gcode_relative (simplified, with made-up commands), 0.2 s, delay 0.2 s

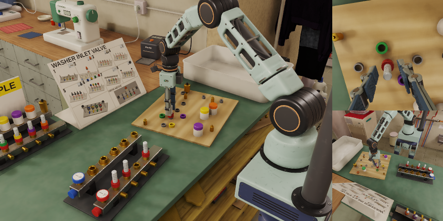R 584 -165 61, -1 0 -100, 33 -94 -1, 42. Base. Camera -152 758 765, 54 -66 -52, -78 -63 -1

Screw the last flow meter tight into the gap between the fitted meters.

G91 G1 X-0.5 Y0.2 Z-3.6
